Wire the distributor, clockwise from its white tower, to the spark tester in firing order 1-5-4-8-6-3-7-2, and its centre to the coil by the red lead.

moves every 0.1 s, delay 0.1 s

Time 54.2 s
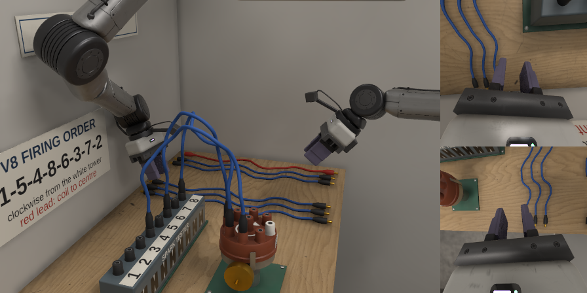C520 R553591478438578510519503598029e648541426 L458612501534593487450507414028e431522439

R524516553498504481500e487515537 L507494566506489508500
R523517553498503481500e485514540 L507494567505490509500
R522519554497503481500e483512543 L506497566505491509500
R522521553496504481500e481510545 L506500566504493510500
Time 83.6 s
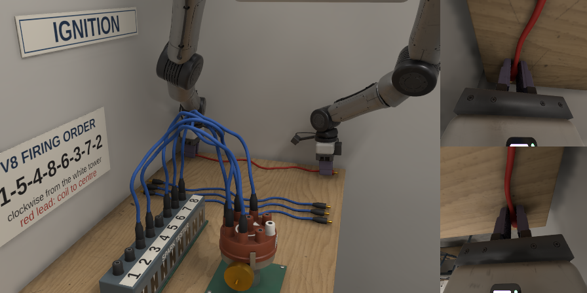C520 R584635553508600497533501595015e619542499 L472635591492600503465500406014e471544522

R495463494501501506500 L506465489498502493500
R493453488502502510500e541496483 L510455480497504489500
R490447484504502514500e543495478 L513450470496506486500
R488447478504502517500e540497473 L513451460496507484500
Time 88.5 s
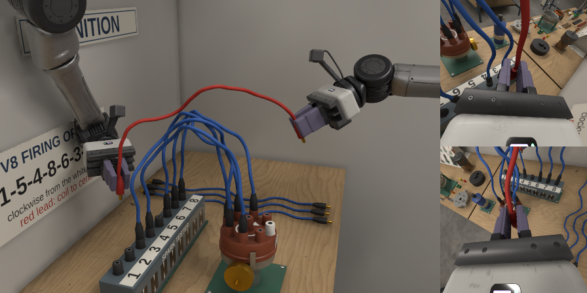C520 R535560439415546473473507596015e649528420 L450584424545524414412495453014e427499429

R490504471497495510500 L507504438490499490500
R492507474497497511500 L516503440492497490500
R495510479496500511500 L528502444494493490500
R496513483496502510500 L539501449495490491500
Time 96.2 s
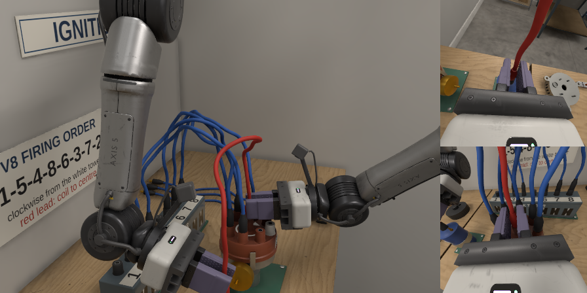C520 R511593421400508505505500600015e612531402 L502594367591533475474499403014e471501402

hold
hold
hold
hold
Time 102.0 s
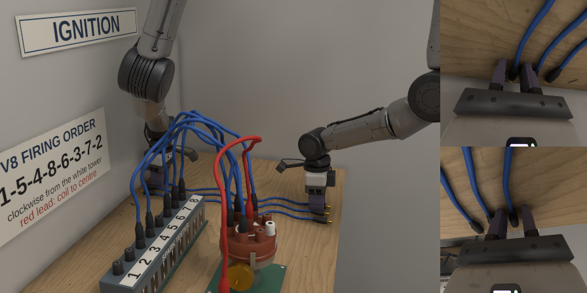C520 R565636498508600498531500595030e609545450 L452636535492600503470500405028e459539469

hold
hold
hold
hold
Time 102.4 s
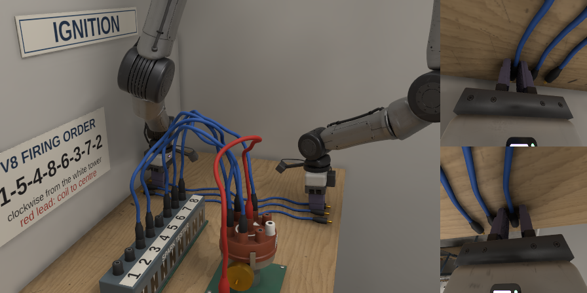C520 R565636498508600498531500595018e609545450 L452636535492600503470500405014e459539469

hold
hold
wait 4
R500494500501500501500 L501494500
R499486499501500502500 L502486498499501498500
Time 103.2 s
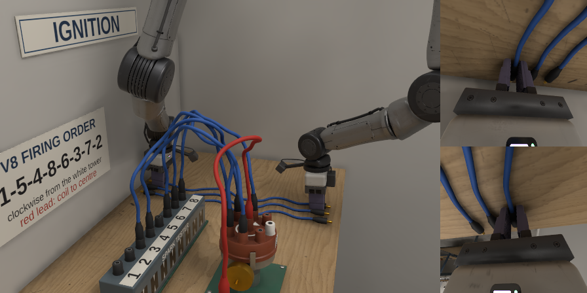C520 R565636498508600498531500595015e609545450 L452636535492600503470500405014e459539469

R497474496502499505500 L505474494498502495500
R495463493503499508500e524496479 L507463490497502492500
R493453487504499512500e530493473 L512454482496504489500
R491447482506498516500e533490467 L516448476494506485500
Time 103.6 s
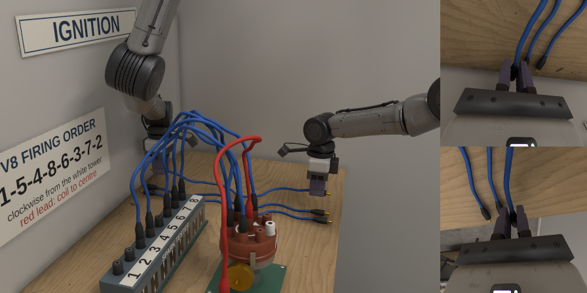C520 R563623496499600502530499595015e615545444 L454623531501600500467500406014e455537462

R488444475506497520500e534487463 L518445468492508483500
R487444470506497521500e534484463 L518446464491509482500
R486447465506496522500e533480464 L517449459490511481500
R483450460506495523500e532477465 L515453455489511481500
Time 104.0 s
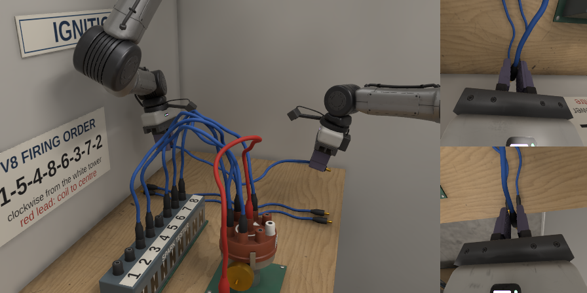C520 R558598485470595510527498596015e630539429 L462599517524596487455499411014e445527449

R481455454505495522500e529476467 L511459451487512482500
R480461448503494521500e526475470 L507466447485513483500
R479468444502493520500e523476473 L501474445485513485500
R478474441501493520500e519478477 L496481444485513486500
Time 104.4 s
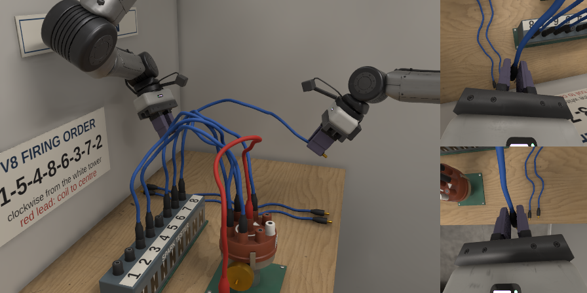C520 R550580464441580512519499598015e642529414 L466582496542583463439496421014e436516439

R477481439500493518500e514481482 L492489442486513488500
R476486438500493517500e510485487 L489496442487513490500
R475492437500493517500e506491493 L487503442488513492500
R475497439500494518500e503499501 L486509444489512492500
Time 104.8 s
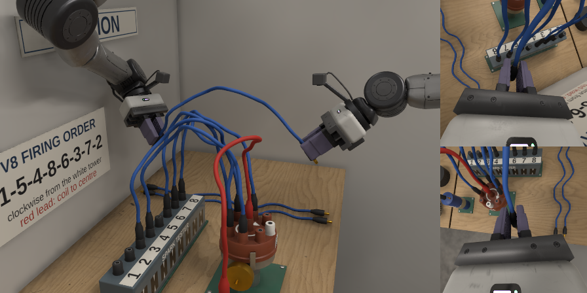C520 R540572438421561505508501600015e648521406 L462579471545565439424493436014e430505432

R473505444500495521500 L487517446488510489500
R471514451501497522500 L491524451485507486500
R473524466502500522500 L499529464482501484500
R477531481502501522500 L508531476481495483500e508534530
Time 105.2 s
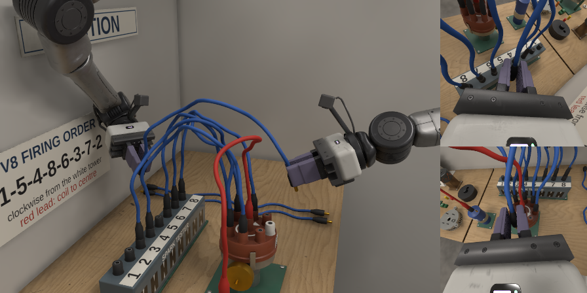C520 R527575414406534502503502600015e647525411 L457587448547542422415496447014e429503431

R480531495502501518500e463532545 L516527487483489484500e507531533
R479525500502501513500e462522526 L518521494486486488500e510526528
R481516499501500507500 L517513494491488492500e509517515
R486510501500500503500 L513507495497491496500e506508504
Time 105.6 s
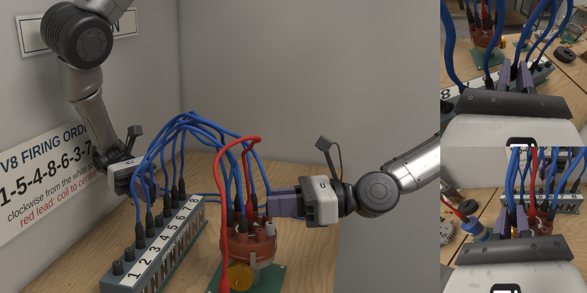C520 R518587411401510505505500600015e632538429 L464597442565511425425499434014e433516443

R492504501 L507503497499495499500
hold
L501500500
hold
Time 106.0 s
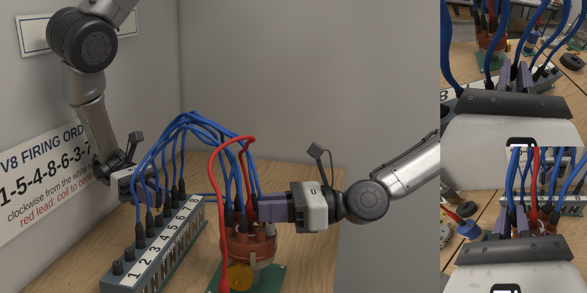C520 R515588411400509505505500600015e627540431 L466598441570508429429500430014e435518444

hold
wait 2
R500502501 L500503500
R499505502 L500506499
R499507502 L501508500
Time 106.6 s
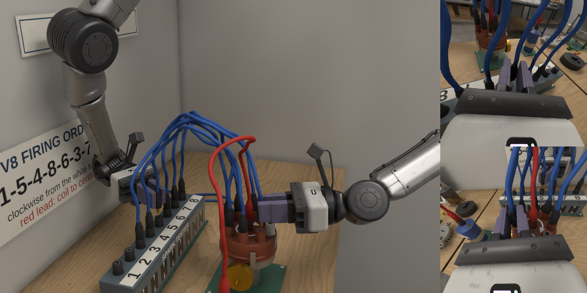C520 R516589411400509505505500600015e627540431 L466599440570508429429500430014e435518445

R499507500 L500508500
R500506500 L500506500
R500505500 L500505500
hold
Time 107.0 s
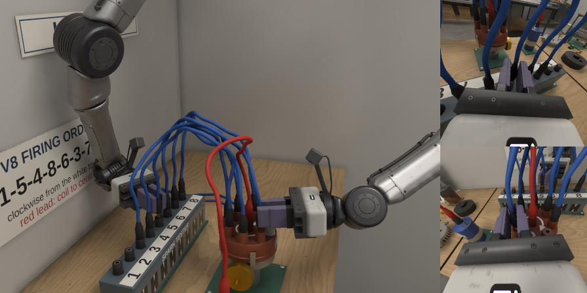C520 R515592412400508505505500600015e625541432 L466602440570508429429500430014e437521446

hold
hold
R501505500 L500504500501500501500
R501508500500500499500 L500507500
R503512500500499497500 L500508500501500502500
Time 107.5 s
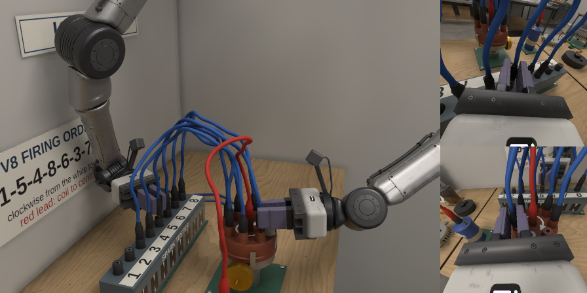C520 R515592412400508505505500600015e624541432 L466603441570509429429500430014e437522447

R505514500500499496500 L500508501502500502500
R506515500500499495500 L500508501502500503500
R507515500 L500508501502501503500
hold
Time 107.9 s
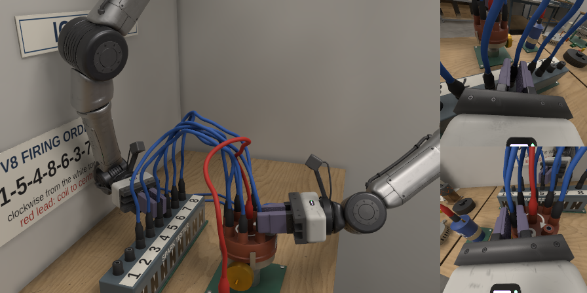C520 R515594412400509504504500600015e623541432 L466605440570510429429500430014e438523448

hold
R504508500500500497500 L500503501501500501500
R501503500500500498500 L500502500500500500500
R500502500500500499500 L500501500
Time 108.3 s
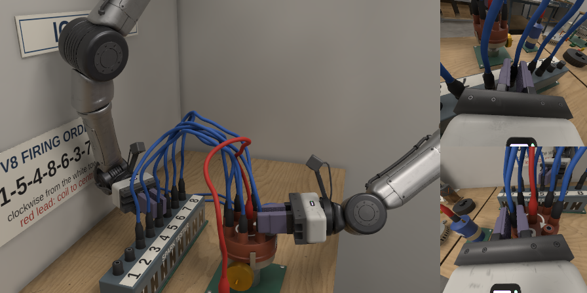C520 R515594412400508505505500600015e623542433 L466605440570509429429500430014e439523448

hold
hold
R500500500500500500500 L500500500500500500500
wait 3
R500500500500500500510 L500500500500500500510
R500500500500500500508 L500500500500500500508
R500501500500500499500
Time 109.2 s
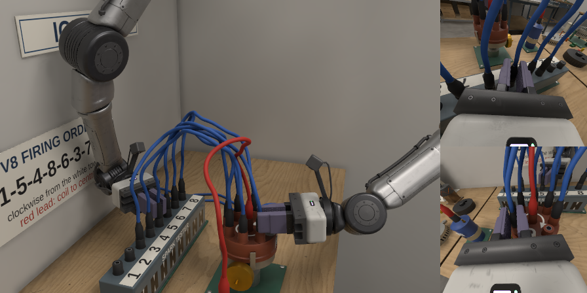C520 R515594412400508505505500600015e623542432 L466605440570509429429500430014e438523448

hold
hold
hold
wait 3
R505498500 L498500502500501501500
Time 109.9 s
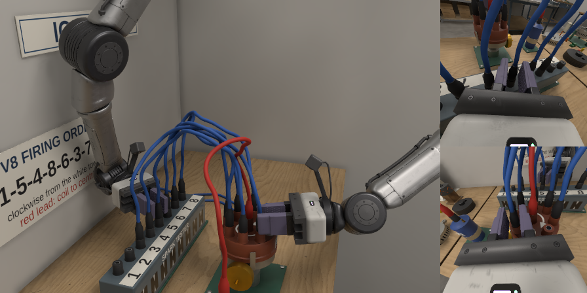C520 R515595412400509505505500600023e623542432 L466605440570509429429500430022e438523448

R511495500 L495499505501502502500
R520490502500500496500 L492498506506501508500
R525484504500500492500 L491498506512500514500
R528481509499500488500 L489500505518498520500
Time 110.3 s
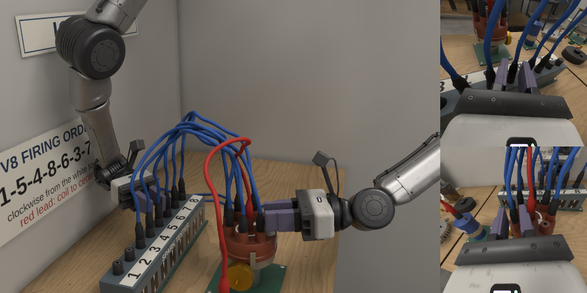C520 R520592412401511505505500600023e629540432 L465604442568516428428499431022e436521447

R528481518499500484500 L488503507523495524500
R528486532499500479500 L483505515525494526500
R528492544498500476500 L480506524525494525500
R527501554497501475500e508480464 L480505538523493523500
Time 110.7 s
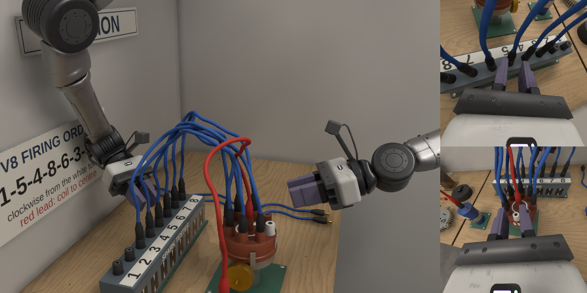C520 R532585420406535504504500600023e647530422 L459605446559558444432497427022e429506435

R526508559497504473500e493492474 L483503549520493521500
R524514560497507472500e481502482 L488500559517494519500e503502498
R521518559497509473507e472510491 L493498564513494517506e505511505
R518521555497509474500e466517500 L496497567510493515500
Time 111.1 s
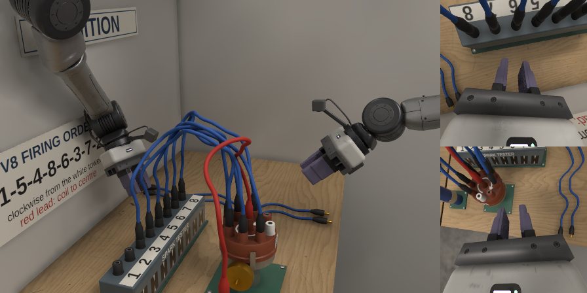C520 R544587444427569505509502600023e646525410 L452606466539587471440500420022e428501430

R516523552497509474500e463521509 L498498567508493514500
R515525551496510474500e461523517 L499501566507492514500
R514527550496510474500e458524524 L499504565507491514500
R514532549495509473500e447523523 L498511564508490515500
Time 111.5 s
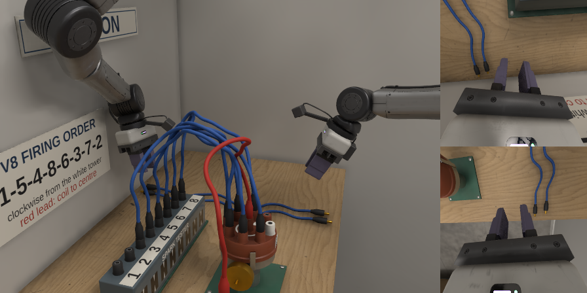C520 R552596467460591508524502597030e632533414 L450606496520597486449499414028e431511438

R514536545493509473500e445521529 L496518561508490516500
R511537535492507477500 L496524548507491514500
R509535526494504483500 L498528533506492511500
R505528513496502489500 L499526516504495507500
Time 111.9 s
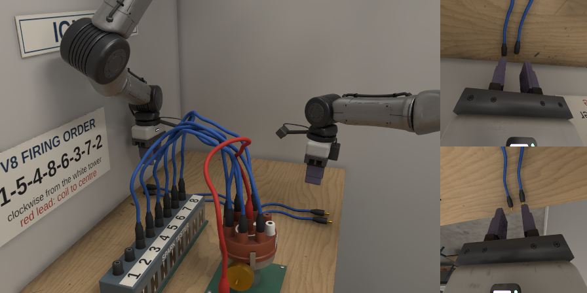C520 R558611486497600502536500593030e611542427 L449613522500600499462499407028e440526451

R502520505498501494500 L500519505502498504500
R500511501499501498500 L499511501500499502500
hold
hold
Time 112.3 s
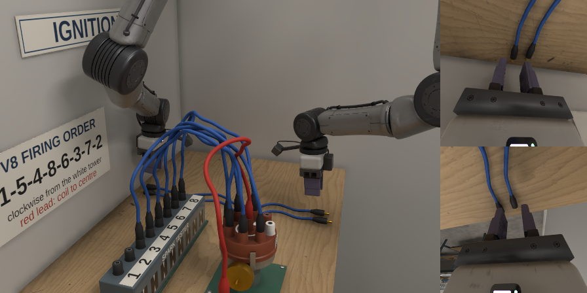C520 R560621490508600497538500593030e605544434 L449621526492600503468500405028e446531456

hold
L500500499
hold
hold
R502511499500497500500 L500511500501499501500
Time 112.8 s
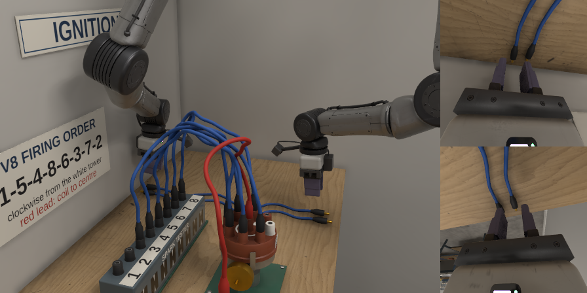C520 R560621490508600497538500592030e605544434 L449621526492600502468500405028e446531456

R504523497500495500500e503502509 L500522500
R505528497500496500500e501502511 L501528500
R503528499500497500500e497502511 L499527500500499500500
R500522499e495502510 L499521500
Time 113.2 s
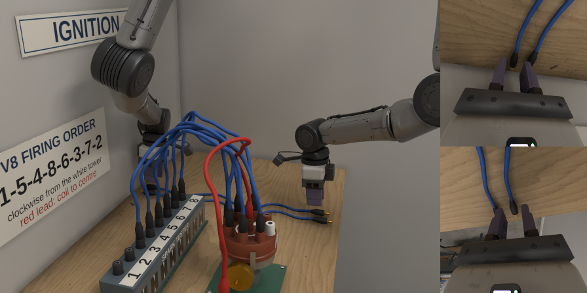C520 R561629489509600497534500594030e605544437 L449629526491600503468500405028e450534459

R500514500 L500514500
R500507500 L500507500
hold
hold
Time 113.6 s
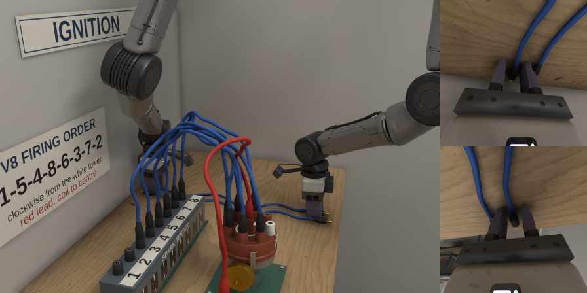C520 R561636489508600497532500595030e604545440 L449636526491600503469500405028e452536463

R500500500500500500471 L500500500500500500472
hold
hold
hold
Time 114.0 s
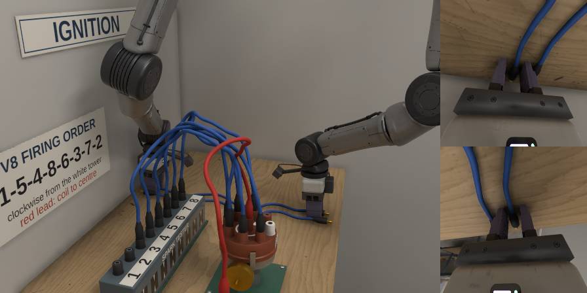C520 R561636489508600497532500595021e604545440 L449636526491600503469500405026e452536463

hold
hold
hold
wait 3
R499494500501500501500 L500494499
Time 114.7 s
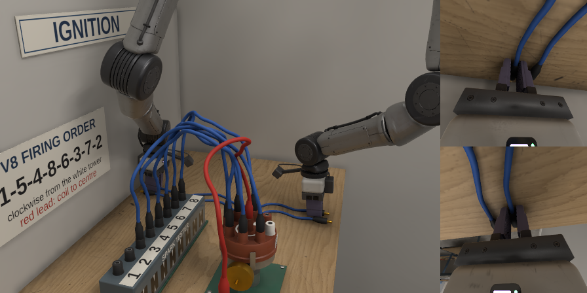C520 R561636489508600497532500595015e604545440 L449636526491600503469500405014e452536463

R498486500501499502500 L501486498499500499500
R498477498500499504500 L503476493497500497500
R497468497501499507500 L505466489495500495500
R495459493501498511500e524494478 L508457481492500492500
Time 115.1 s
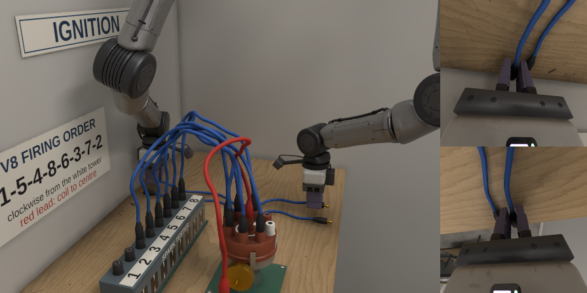C520 R560628489504600499531500595015e606544436 L449628524494600500469498405014e450534459

R493453489501497515500e528493477 L511450473489500489500
R492451486500496517500e528491476 L512448467486501488500
R492452483500496519500e528489477 L512449462484502487500
R491453481500495520500e528488479 L512451457483502486500
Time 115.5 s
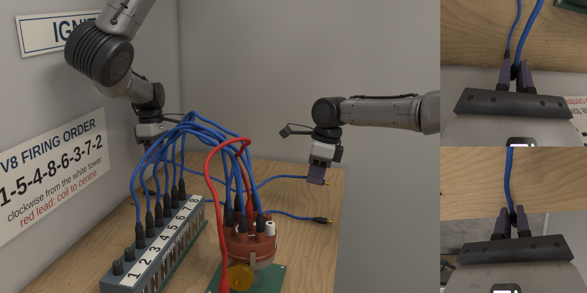C520 R557608484481598499526506596015e617541426 L454606512509598483467487406014e441525449

R490454478500494521500e528487481 L512454452482502485500
R488456474500494521500e528486482 L510460447481503485500
R487459470500493521500 L507466443481504484500
R486464466499492522500 L505474438480504483500
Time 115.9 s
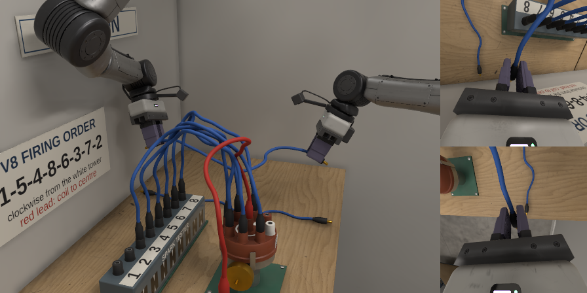C520 R553588474453588497515511598015e629536417 L458588491527587458459471414014e433514439

R485468463499492522500 L502482435480505482500
R484474461499492520500 L498491435482506482500
R483480459500492519500 L495497434484507482500
R482485457500493519500e518487493 L492502435486508482500
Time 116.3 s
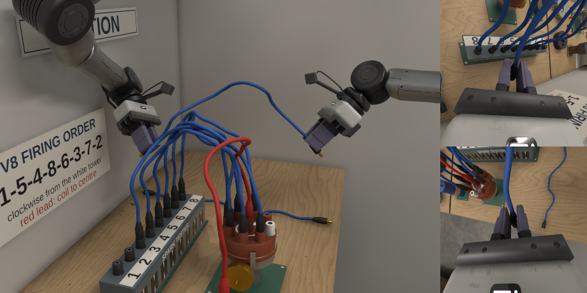C520 R546575457429570489499514599014e639529410 L458581463543562434443462427014e429503431

R483489456500494519500 L489506437488509481500
R482494455501496519500 L487509439491510479500
R480499455502497520500 L485511441493511479500
R480506461502500519500 L486513448496509480500
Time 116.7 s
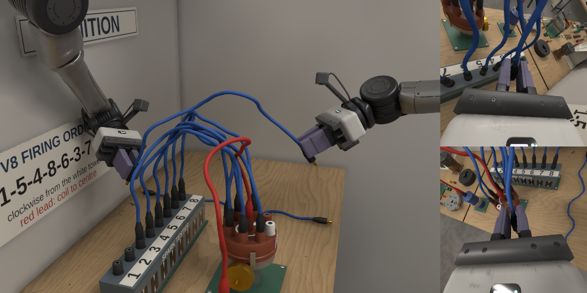C520 R538571438413547484487511599015e645524407 L453584435548536420424472442014e428499428

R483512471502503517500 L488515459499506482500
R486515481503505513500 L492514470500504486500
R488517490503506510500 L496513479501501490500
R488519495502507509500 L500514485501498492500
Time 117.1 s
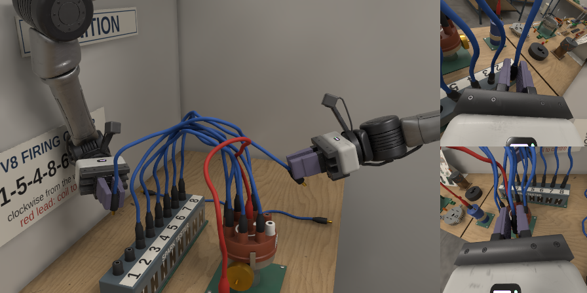C520 R531577426404527490490504599015e645526410 L449590419548522415415490449014e429502430

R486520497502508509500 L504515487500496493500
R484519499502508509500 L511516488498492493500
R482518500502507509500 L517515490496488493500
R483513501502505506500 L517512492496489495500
